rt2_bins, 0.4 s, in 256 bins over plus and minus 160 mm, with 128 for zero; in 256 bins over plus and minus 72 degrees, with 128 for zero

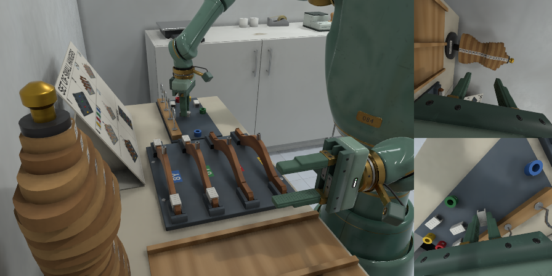R 324 -524 33, 0 0 -100, 77 64 0, 17. L 540 78 189, 93 -36 0, 0 0 100, 52. Base. Camera 869 322 487, -53 -70 -49, -80 60 0

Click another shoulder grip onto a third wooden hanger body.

0 143 182 156 128 129 112 234 128 128 128 128 128 128 134 128 128 128
